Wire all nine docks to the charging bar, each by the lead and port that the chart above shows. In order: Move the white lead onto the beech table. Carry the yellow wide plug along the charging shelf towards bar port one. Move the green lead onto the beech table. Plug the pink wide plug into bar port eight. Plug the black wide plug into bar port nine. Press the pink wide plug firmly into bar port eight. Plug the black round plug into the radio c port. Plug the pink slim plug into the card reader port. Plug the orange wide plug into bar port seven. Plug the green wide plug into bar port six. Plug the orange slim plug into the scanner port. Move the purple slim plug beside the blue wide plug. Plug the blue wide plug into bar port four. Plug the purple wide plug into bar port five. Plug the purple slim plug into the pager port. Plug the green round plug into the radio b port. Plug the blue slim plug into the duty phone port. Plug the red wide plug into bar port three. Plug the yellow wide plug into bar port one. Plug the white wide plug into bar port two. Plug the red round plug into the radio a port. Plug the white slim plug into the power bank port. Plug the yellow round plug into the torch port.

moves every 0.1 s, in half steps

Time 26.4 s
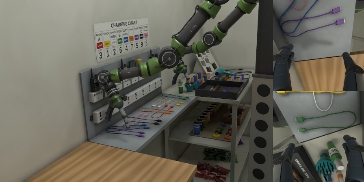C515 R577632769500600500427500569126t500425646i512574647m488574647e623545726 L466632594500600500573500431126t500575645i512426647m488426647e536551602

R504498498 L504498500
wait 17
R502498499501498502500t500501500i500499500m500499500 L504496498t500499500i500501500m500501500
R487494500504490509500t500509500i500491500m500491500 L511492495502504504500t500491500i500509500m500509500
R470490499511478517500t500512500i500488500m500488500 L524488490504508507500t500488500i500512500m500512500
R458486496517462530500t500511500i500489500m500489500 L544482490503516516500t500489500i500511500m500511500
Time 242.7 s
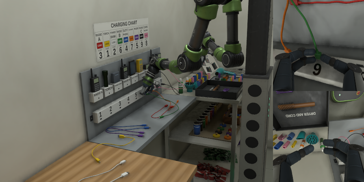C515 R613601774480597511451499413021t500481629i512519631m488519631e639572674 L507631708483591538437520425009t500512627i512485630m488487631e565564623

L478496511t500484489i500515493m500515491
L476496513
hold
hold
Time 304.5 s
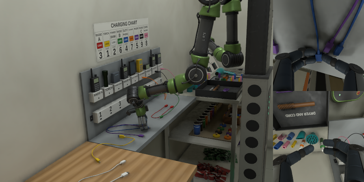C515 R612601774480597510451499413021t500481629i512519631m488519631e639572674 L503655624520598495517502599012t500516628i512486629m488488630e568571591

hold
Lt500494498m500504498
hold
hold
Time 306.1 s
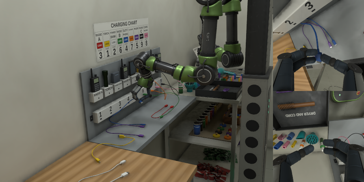C515 R612601774480597510451499413021t500481629i512519631m488519631e639572674 L495614628457590492579541545008t500513627i512489629m488487631e579573589

L486412513472600561500t500495499
L486416513464602554500t500496499i500502499m500507496
L488418513457602550500t500498500i500501500m500506497
L490418512450602543500t500497499i500502499m500507496
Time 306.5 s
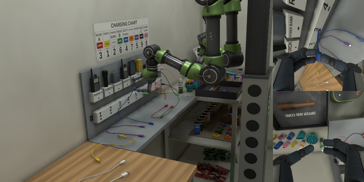C515 R612601774480597510451499413021t500481629i512519631m488519631e639572674 L492600631433574507573568493008t500513628i512489629m488487631e587572585

L492420510443600539500
L492418510433598532500
L494414509427594530500
L494408509421588525500t500496498i500503498m500508495
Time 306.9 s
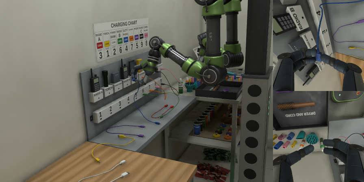C515 R612601774480597510451499413021t500481629i512519631m488519631e639572674 L490584634428565525530562428008t500513628i512489629m488487631e587572584

L496402509417582522500t500495498
L495394507413576516500i500504498m500509495
L497384505413568512500
L496368499418558507500
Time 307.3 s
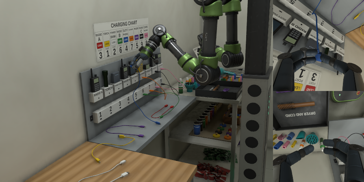C515 R612601774480597510451499413021t500481629i512519631m488519631e639572674 L489566635433571523487519403007t500513628i512489629m488487631e581573589

L496356493427548503500
L496348480441542500500
L497350464450536496500
L497364439447530489500
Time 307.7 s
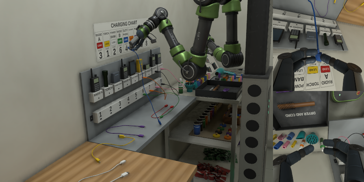C515 R612601774480597510451499413021t500481629i512519631m488519631e639572674 L488543633437576514465488407007t500513628i512489629m488487631e567570603

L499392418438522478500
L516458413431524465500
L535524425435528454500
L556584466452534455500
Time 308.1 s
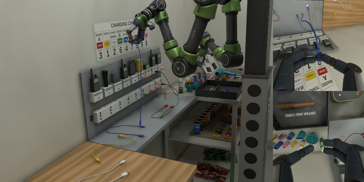C515 R612601774480597510451499413021t500481629i512519631m488519631e639572674 L490533619452588492447464423007t500513628i512489629m488487631e557566610

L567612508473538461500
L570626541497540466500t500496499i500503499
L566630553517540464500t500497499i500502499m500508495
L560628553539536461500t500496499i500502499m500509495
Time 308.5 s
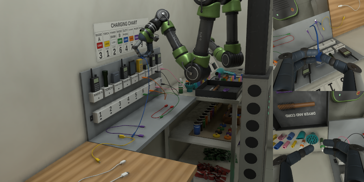C515 R612601774480597510451499413021t500481629i512519631m488519631e639572674 L503556624473596496421476443007t500513628i512491629m488487632e571571599

L554628552553530460500t500495498i500502499m500509494
L548630551551520471500m500510494
L542636555538512484500t500494497i500502499
L535642558525502491500
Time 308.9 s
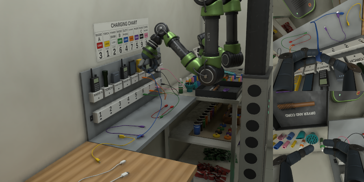C515 R612601774480597510451499413021t500481629i512519631m488519631e639572674 L511579634490597523413503450007t500513629i512491628m488487632e585573585

L525646560515492493500
L507646562511482492500
L489646564511476492500
L465640567511470492500
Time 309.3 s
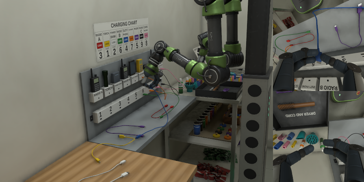C515 R612601774480597510451499413021t500481629i512519631m488519631e639572674 L512604645493596528419511443006t500513629i512491628m488487632e589572580

L445632569511466494500
L427618569511464494500
L416604567509464496500i500501500m500511493
L416584558507466496500
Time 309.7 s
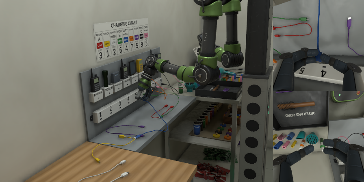C515 R612601774480597510451499413021t500481629i512519631m488519631e639572674 L500625657491595531433517428006t500513629i512491628m488487632e580573590

L422564549506472499500
L440544535504480499500
L458528523504486501500
L478514511
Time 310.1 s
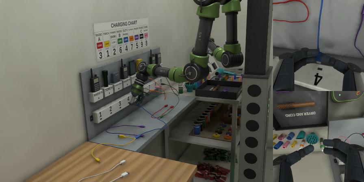C515 R612601774480597510451499413021t500481629i512519631m488519631e639572674 L490633663488594532442520421006t500513629i512491628m488487632e570571599

Lt500495498i500500501
L498500500500498500500t500497499i500499502m500510494
L500498498
hold
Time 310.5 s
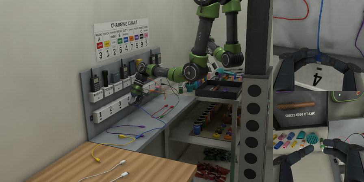C515 R612601774480597510451499413021t500481629i512519631m488519631e639572674 L489633663488594532443520420007t500513629i512491630m488487632e569571600

Lt500496498
L500498500500502498500
L490492502501506487500
L480486504505512476500
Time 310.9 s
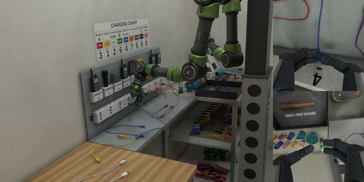C515 R612601774480597510451499413021t500481629i512519631m488519631e639572674 L488633664492594533442522422007t500513629i512490630m488487632e568571601

L475482505506516470500
L474482503506514470500
L482488504504510479500
L489494504
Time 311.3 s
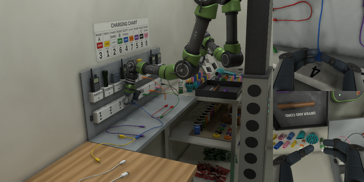C515 R612601774480597510451499413021t500481629i512519631m488519631e639572674 L485631665509593535441534427007t500513629i512490630m488487632e559568605

L496500503
L496500503i500501499m500510493
Lt500495498
Lt500494497i500502498m500511492
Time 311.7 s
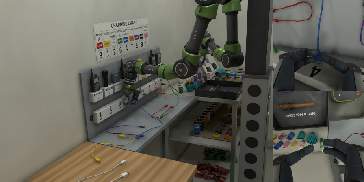C515 R612601774480597510451499413021t500481629i512519631m488519631e639572674 L484631665510593535441534427007t500513629i512490630m488487632e558567606

hold
hold
hold
L500498500
L500496500
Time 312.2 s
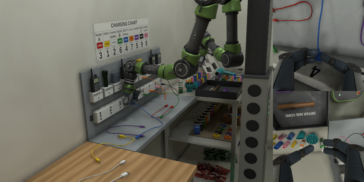C515 R612601774480597510451499413021t500481629i512519631m488519631e639572674 L484631665510593535441534427007t500513629i512491629m488487631e558567606

hold
L498496500
hold
L495498503502500500500
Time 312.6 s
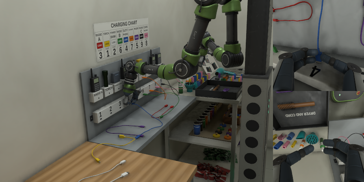C515 R612601774480597510451499413021t500481629i512519631m488519631e639572674 L484631665510593535441534427007t500513629i512491629m488487631e558567606

L493498504500500502500
L491496506497500505500
L489496506499500504500
L487496507500500502500
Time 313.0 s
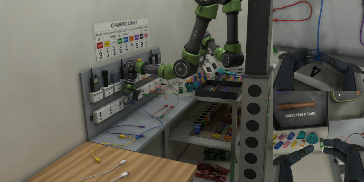C515 R612601774480597511451499413021t500481629i512519631m488519631e639572674 L484631665509593534440533427007t500513629i512490629m488487631e557567607

hold
hold
hold
L489498504506498501500t500490495i500505498m500514491
L489498504510500500500t500489494m500515491
